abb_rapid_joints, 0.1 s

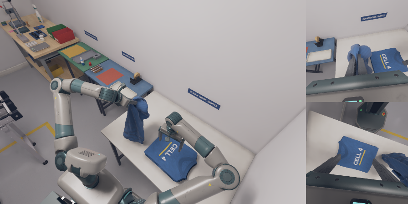R joints 117 42 -91 116 -64 96 -104, 488 -186 318, 0 0 -100, 0 100 0, 128. L joints 130 43 -90 124 -90 81 -108, 567 141 447, 65 -15 -75, -21 -98 2, 8. Torso joints 658. Base. Camera 0 -368 1276, 57 36 -74, 54 -84 0
T_ROB_R: MoveAbsJ [116.8,42.0,-90.7,116.5,-64.4,96.4,-104.2], vmax, fine, tool0;
T_ROB_R: g_MoveTo 128.0;
T_ROB_L: MoveAbsJ [129.9,42.9,-90.3,123.7,-90.0,80.9,-107.8], vmax, fine, tool0;
T_ROB_L: g_MoveTo 7.9;
Set_torso [658.1];
Set_base [0.0,0.0,0.0];

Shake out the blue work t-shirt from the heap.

T_ROB_L: MoveAbsJ [133.9,44.2,-87.6,121.6,-91.4,80.8,-110.5], vmax, fine, tool0;
T_ROB_L: g_MoveTo 5.2;
